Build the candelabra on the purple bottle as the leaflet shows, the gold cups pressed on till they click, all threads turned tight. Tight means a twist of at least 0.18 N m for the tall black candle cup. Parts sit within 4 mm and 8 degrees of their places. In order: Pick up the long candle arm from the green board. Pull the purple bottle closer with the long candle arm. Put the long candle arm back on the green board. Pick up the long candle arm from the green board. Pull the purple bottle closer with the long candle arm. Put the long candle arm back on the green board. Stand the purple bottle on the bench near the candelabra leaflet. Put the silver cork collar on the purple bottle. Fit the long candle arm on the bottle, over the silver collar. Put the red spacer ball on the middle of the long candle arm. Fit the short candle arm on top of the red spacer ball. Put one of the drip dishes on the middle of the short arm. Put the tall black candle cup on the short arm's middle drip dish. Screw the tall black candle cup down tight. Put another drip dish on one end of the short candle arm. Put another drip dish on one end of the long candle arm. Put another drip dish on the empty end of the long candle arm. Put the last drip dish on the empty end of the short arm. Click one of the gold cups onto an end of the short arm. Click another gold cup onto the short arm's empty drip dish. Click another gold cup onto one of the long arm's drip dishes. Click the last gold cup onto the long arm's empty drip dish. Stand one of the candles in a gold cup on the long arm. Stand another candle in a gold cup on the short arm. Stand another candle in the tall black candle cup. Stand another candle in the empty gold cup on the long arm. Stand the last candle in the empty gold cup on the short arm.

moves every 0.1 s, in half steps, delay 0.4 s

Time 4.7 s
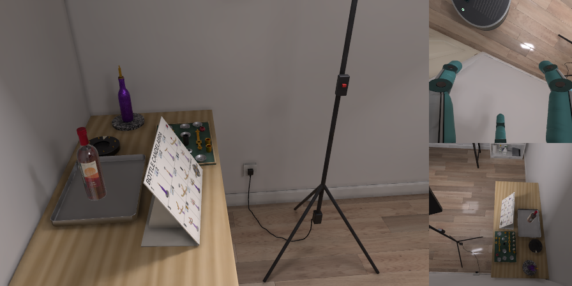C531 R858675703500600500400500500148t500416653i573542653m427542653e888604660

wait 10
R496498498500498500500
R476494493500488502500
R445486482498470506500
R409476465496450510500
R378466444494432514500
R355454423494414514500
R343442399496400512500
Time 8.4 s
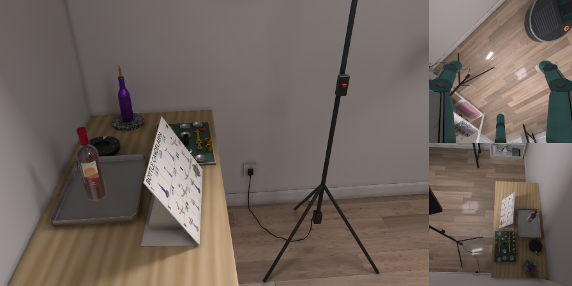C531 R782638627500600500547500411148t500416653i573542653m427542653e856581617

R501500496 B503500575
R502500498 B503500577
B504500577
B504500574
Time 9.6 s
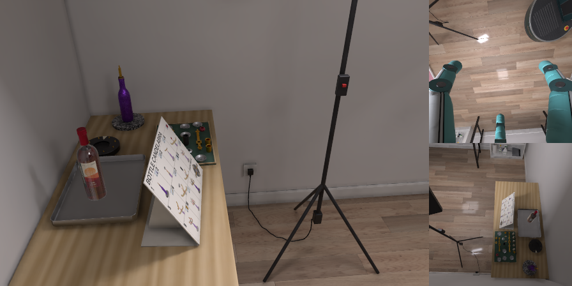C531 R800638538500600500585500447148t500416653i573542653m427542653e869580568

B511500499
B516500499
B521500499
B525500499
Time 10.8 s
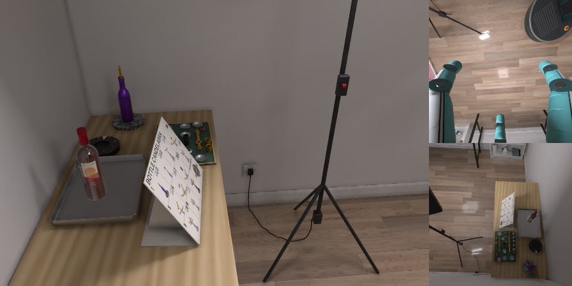C531 R783637524500600500586500449148t500416653i573542653m427542653e853581554

B558500499
B561500498
B564500498
B567500498
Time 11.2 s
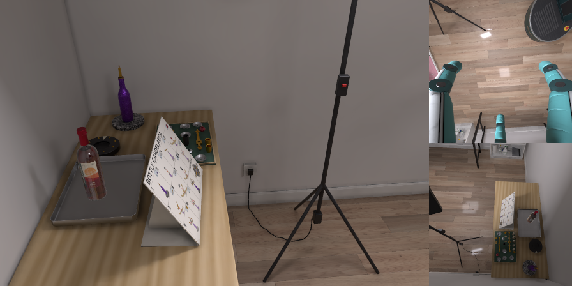C531 R766637513500600500586500449148t500416653i573542653m427542653e837581544

B569500498
B571500498
B574500498
B575500498
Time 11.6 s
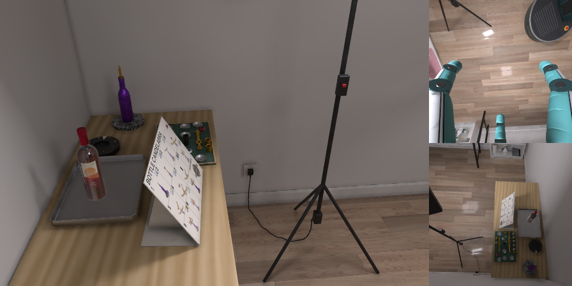C531 R744637500500600500586500449148t500416653i573542653m427542653e815581531

B576500498
B577500498
B579500498
B580500498
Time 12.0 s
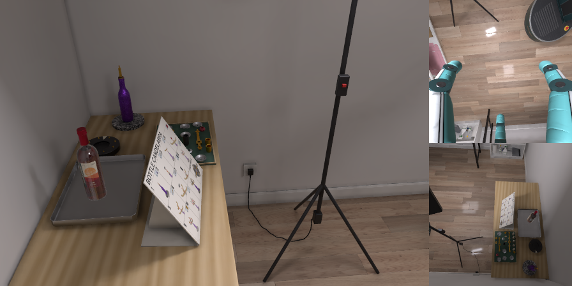C531 R718637485500600500586500448148t500416653i573542653m427542653e790581516

B579500498
B579500498
B580500498
B580500498
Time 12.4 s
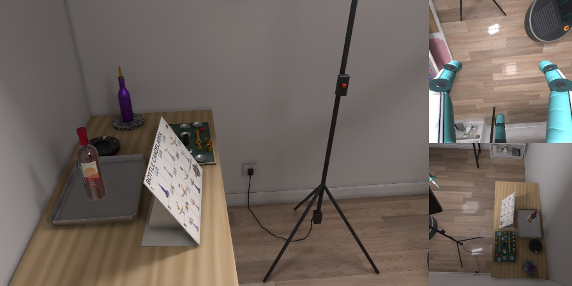C531 R690637469500600500585500448148t500416653i573542653m427542653e763581499

B579500498
B578500498
B577500498
B576500498
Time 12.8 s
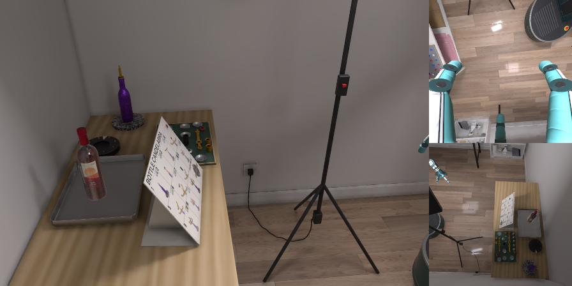C531 R662637452500600500585500448148t500416653i573542653m427542653e734581482

B575500498
B573500498
B570500498
B568500498
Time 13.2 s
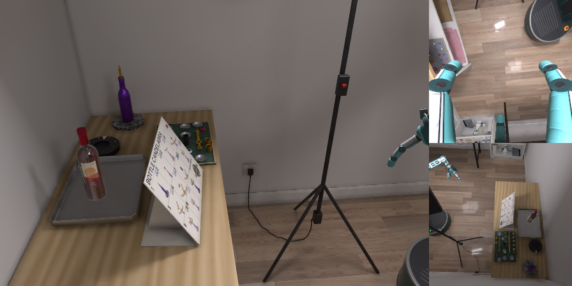C531 R633638436500600500585500447148t500416653i573542653m427542653e706581466

B566500498
B564500499
B560500499
B557500499
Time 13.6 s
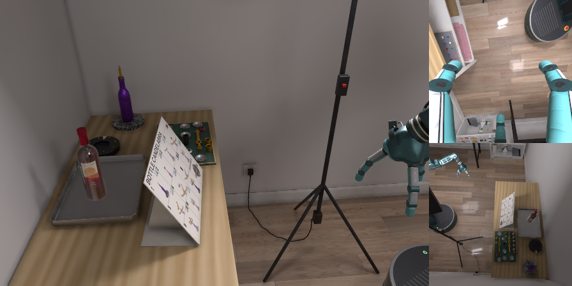C531 R607638421500600500585500447148t500416653i573542653m427542653e680581451

B554500498
B551500498
B547500499
B543500499
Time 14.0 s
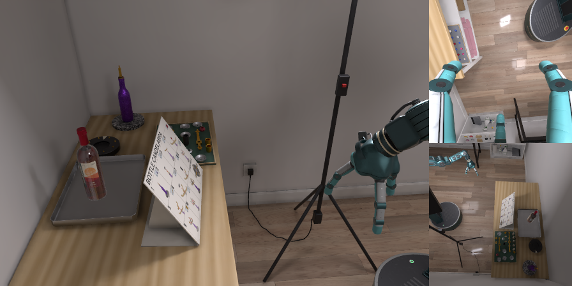C531 R585638409500600500584500446148t500416653i573542653m427542653e657581437

B539500499
B535500499
B531500499
B528500499
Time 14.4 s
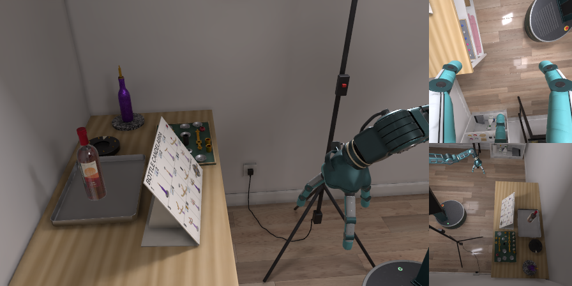C531 R567638399500600500584500446148t500416653i573542653m427542653e639581427

B523500500
B519500500
B514500500
B510500500
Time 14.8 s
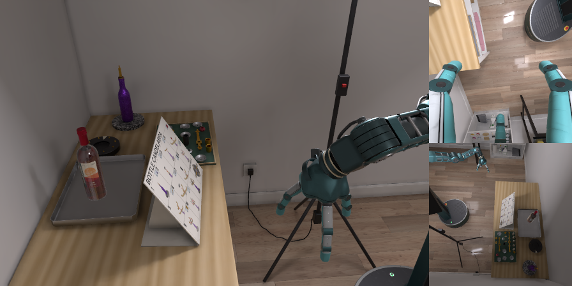C531 R554638392500600500584500446148t500416653i573542653m427542653e626581419

hold
B503500499
B504500494
B509500486
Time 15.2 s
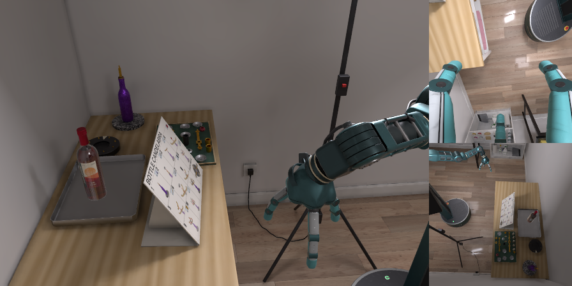C531 R548638388501600500584500446148t500416653i573542653m427542653e618581415

B514499477
R493504500 B519499469
B524499461
B529499455
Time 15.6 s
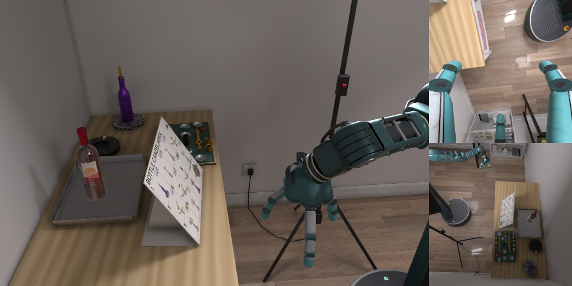C531 R546637389500600500583500445148t500416653i573542653m427542653e616581415

B533498447
R499500502 B537498441
B540497436
B544497432
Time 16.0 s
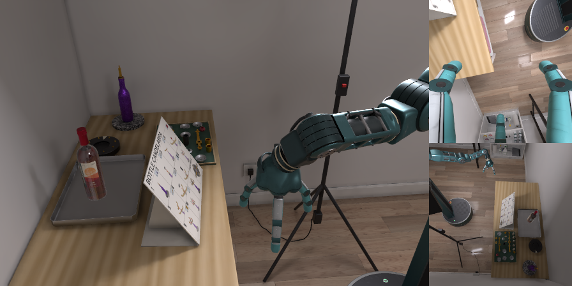C531 R531638400500600500578500437148t500416653i573542653m427542653e606581419

R497502503 B547497426
B549496423
B551496418
B553495416
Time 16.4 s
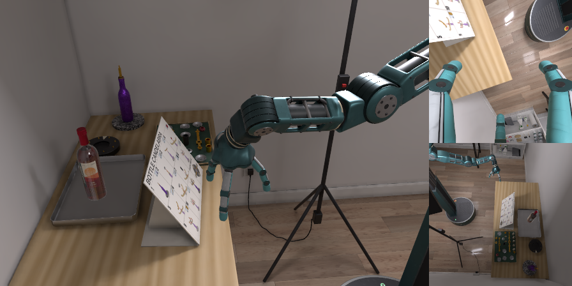C531 R508637424500600500566500424148t500416653i573542653m427542653e586581428

B554495416
R500500504 B554495414
B555495415
B555495414
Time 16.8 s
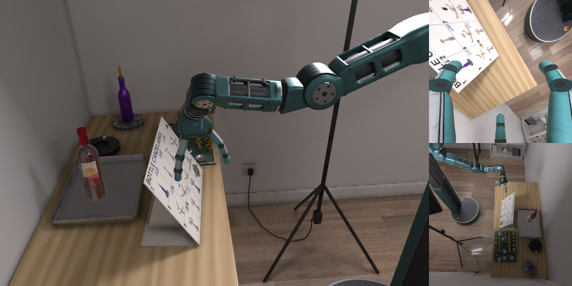C531 R485638460500600500547500412148t500416653i573542653m427542653e561581446

B554495416
B553495417
B551496420
B549496423
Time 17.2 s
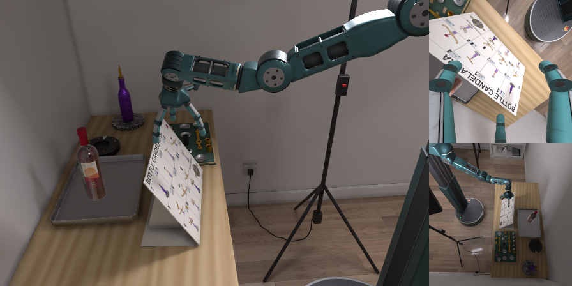C531 R469638505500600500523500403148t500416653i573542653m427542653e540581472

R502498499 B547496426
B544496431
B540497437
B536497443
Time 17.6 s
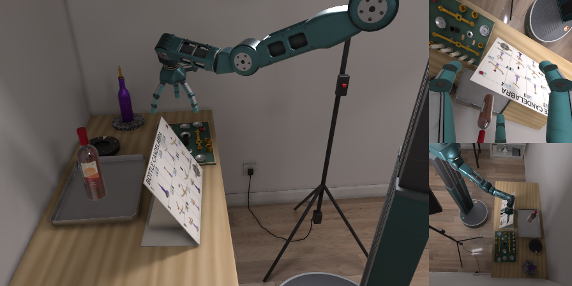C531 R464638551500600500499500400148t500416653i573542653m427542653e526581502

B533497449
B529498457
R500498497 B524498466
B519499473
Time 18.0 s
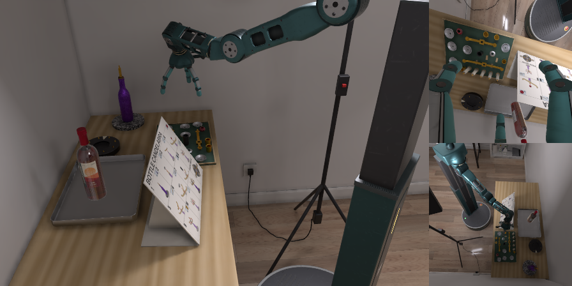C531 R470638588500600499479500402148t500416653i573542653m427542653e520581529

R499498496 B514499479
B510499486
R500498494 B505499492
hold
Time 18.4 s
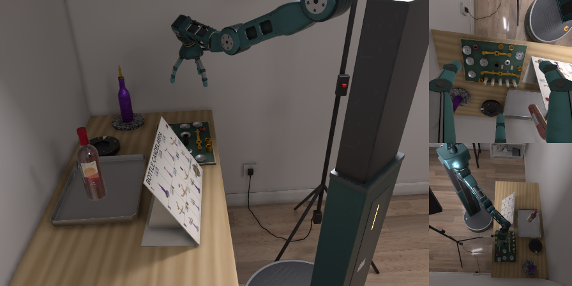C531 R477638612500600499466499406148t500416653i573542653m427542653e519581548

hold
hold
hold
hold
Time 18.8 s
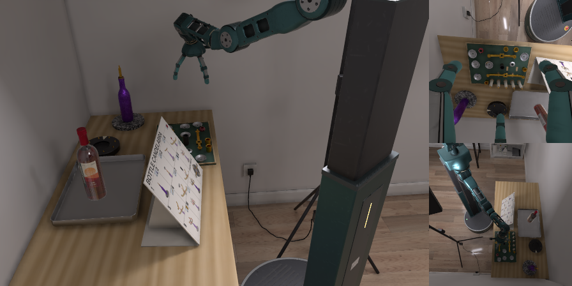C531 R478638617500600499463500407148t500416653i573542653m427542653e519581554

hold
hold
hold
hold
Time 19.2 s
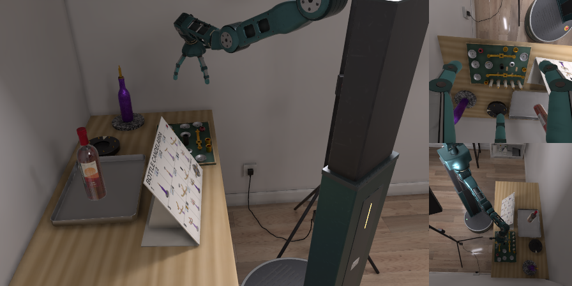C531 R479638617500600500463500407148t500416653i573542653m427542653e519581554

B500500502
B500500510
B500500524
R499500499 B500500541
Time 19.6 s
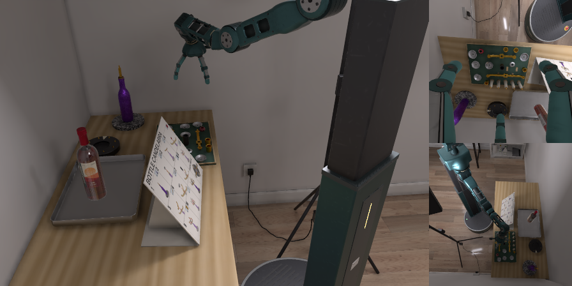C531 R479638617500600500463500407148t500416653i573542653m427542653e519581554

R496500496 B500500555
B500500565
B500500571
R499498498 B501500575
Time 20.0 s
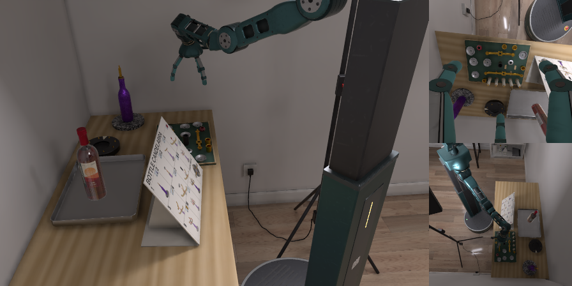C531 R474638613500600499467499406148t500416653i573542653m427542653e517581552

B501500576
R500500500 B501500572
B500500565
B501500555
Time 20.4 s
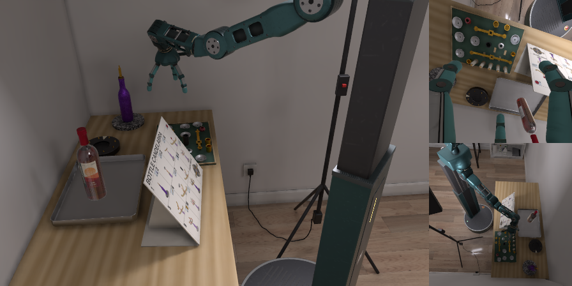C531 R451638589500600500485500401148t500416653i573542653m427542653e506581539

R503500501 B501500542
B501500526
R502500506 B502500512
R503498508 B511500502
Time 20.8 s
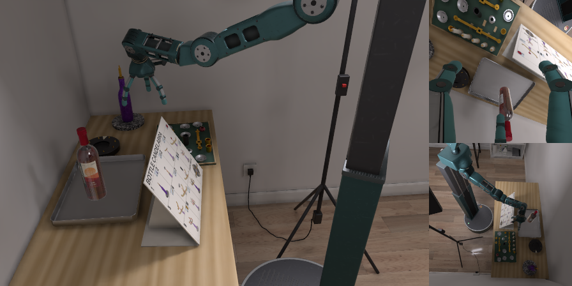C531 R433638560500600500506500400148t500416653i573542653m427542653e497580521

B525500499
B540500503
B546500507
B543501507
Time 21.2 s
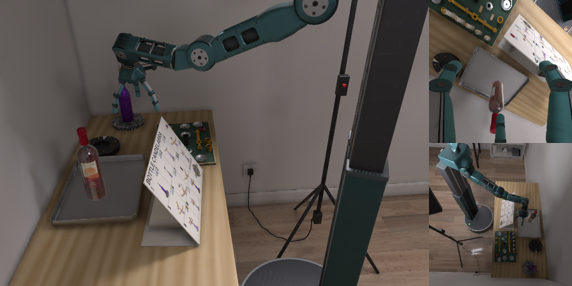C531 R428638550500600500512500401148t500416653i573542653m427542653e494581513

B530501506
R507494496 B513501503
B502501491
B498501473
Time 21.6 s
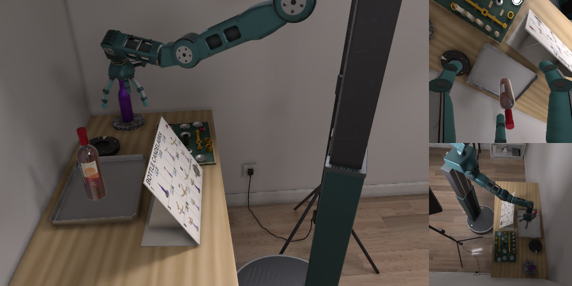C531 R414638558500600500511500401148t500416653i573542653m427542653e481581520

R518490498 B498501454
R502500506 B499501440
R489510511 B500501432
R489510509 B501501426
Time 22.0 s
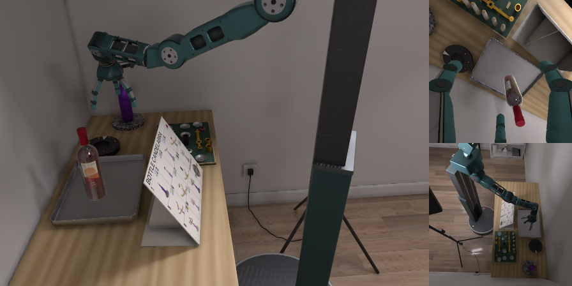C531 R408638560501600500511500401148t500416653i573542653m427542653e474581522

B501501426
R508494498 B500501429
B499501436
B499500447
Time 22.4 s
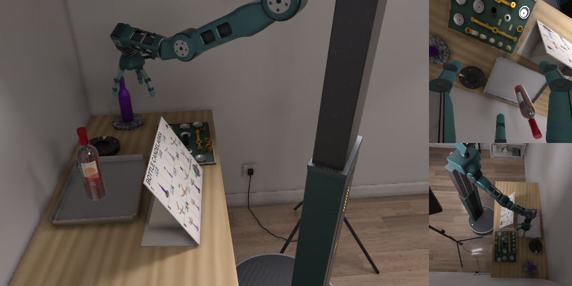C531 R423638586500600500494500400148t500416653i573542653m427542653e480581535

R496502498 B500500461
B500500478
R493502498
R496500496
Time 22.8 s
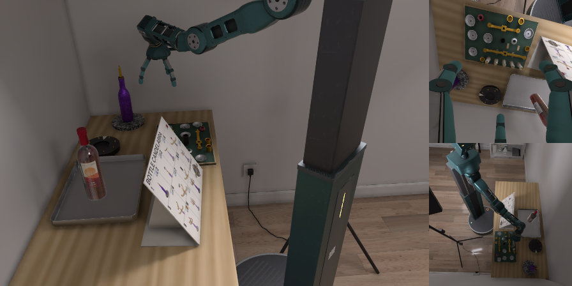C531 R446637612500600500474500403148t500416653i573542653m427542653e490581552

hold
hold
hold
hold
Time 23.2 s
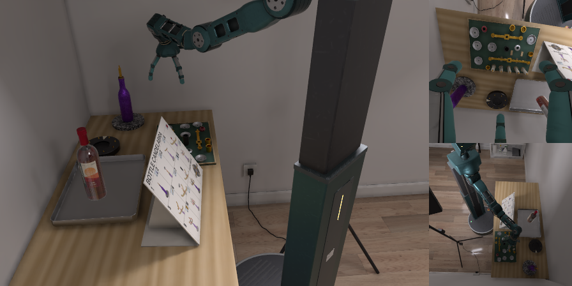C531 R451638619500600499469499405148t500416653i573542653m427542653e495581558

R500488500t500502500i498499500m502499500
R506476497t500508500i493496500m507496500
R521484494500502500500t500512500i490494500m510494500
R540506490t500510500i491495500m510495500
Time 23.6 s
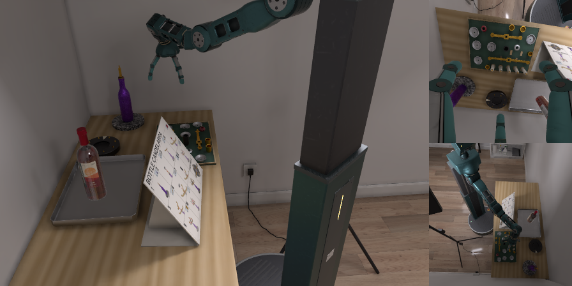C531 R451638618500600500469500405148t500416653i573542653m427542653e495581557

R560534485500504500500t500508500i491495500m509495500
R577552483500506500500t500505500i491495500m509495500
R590564479499506499500t500505500i491495500m509495500
R596566476500506500500t500506500i491495500m509495500
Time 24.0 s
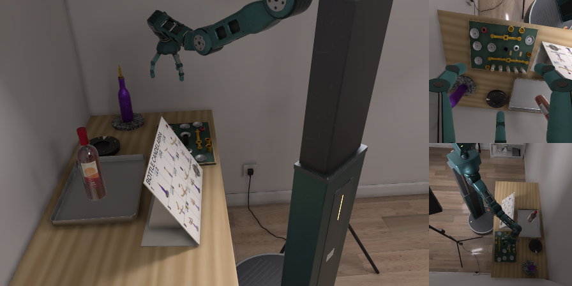C531 R454635617500600500468500405131t500426653i564537653m436537653e496583557

R598568473500506500500t500507500i491495500m510494500
R597566475500506500500t500508500i490494500m510494500
R588562477500506497500t500508500i490494500m510494500
R577556480500506497500t500508499i490494496m510494495
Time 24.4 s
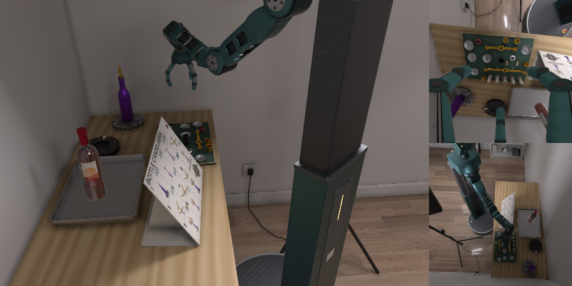C531 R470646614500600500465500406110t500434653i553531653m447531653e507599551

R564548484t500508500i490494491m510494490
R551538488500504500500t500508500i490494487m510494486
R536528491t500511496i491495488m504498493
R524518494t500512491i496498493m504498493
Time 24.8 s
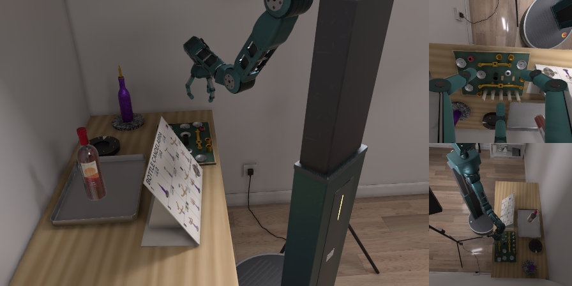C531 R489659608500600500461500408085t500444653i541524653m459524653e521613543

R510508496t500511488i498499496m503498496
Rt500510490i501500500m501500500
Rt500509498i493496497m507496497
Rt500497503i499500500m501500499
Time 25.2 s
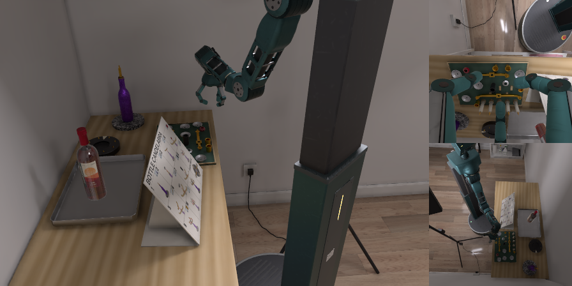C531 R499666606500600500459500409057t500456650i528516638m470517640e529618537

R500500500t500499499
Rt500502496i498499498m502499498
R500506500t500503494i502501500m499501500e500506500
R500516500t500501497e500516500
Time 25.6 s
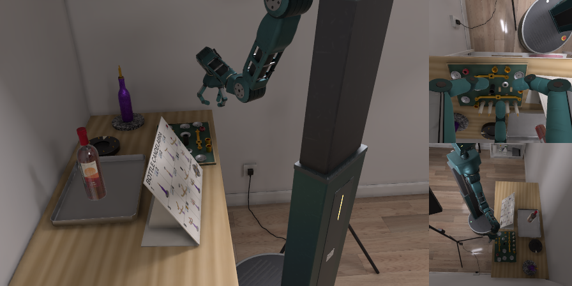C531 R500667606500600500459500409043t500469641i525514636m475514636e530619536

R500530500e500530500
R500540500m499501501e500540500
R500550500e500544500
R500552500e500544500
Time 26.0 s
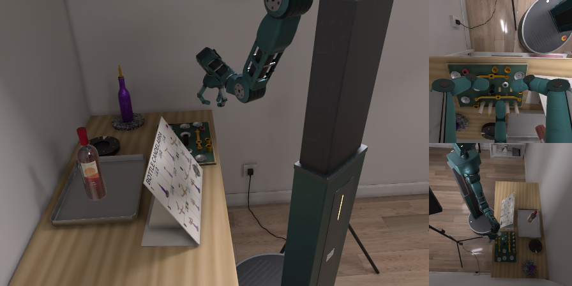C531 R500668606500600500459500409043t500469637i525515635m475515635e530619536

R500550500e500544500
R500546500e500544500
R500544500e500544500
R500544500e500544500
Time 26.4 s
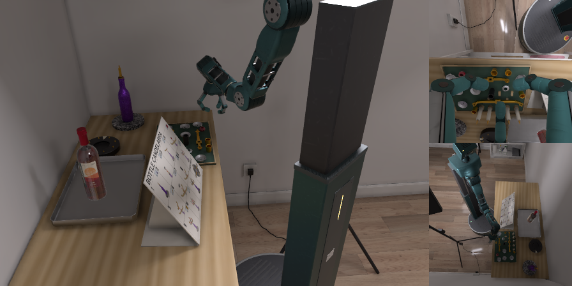C531 R500677606500600500459500409046t500469636i527516636m473516636e530626536

R500540500e500544500
R500542500e500544500
R500542500e500544500
R500544500e500544500
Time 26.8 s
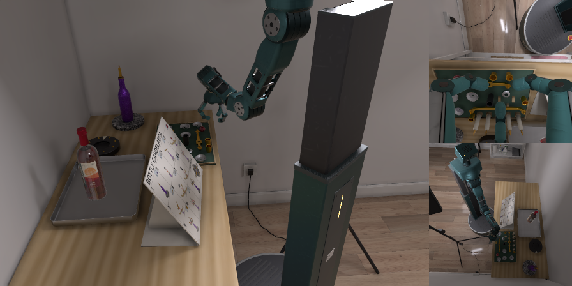C531 R500687606500600500459500409046t500469636i527516636m473516636e530635536

R500544500e500544500
R500544500e500544500
R500542500e500544500
R500544500e500544500
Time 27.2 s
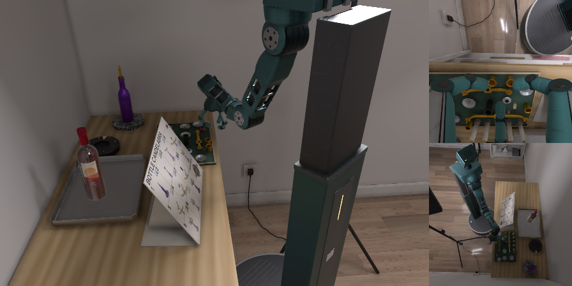C531 R500695606500600500459500409046t500469636i527516636m473516636e530645536

R500542500e499542501
R500538500e499542501
R500526500e499538501
R500512500e499522501
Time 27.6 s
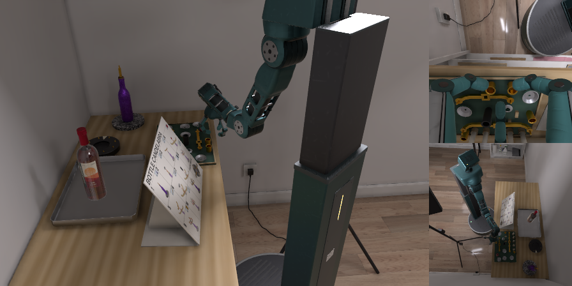C531 R500705606500600500459500409046t500469636i527516636m473516636e530654536

hold
hold
hold
hold
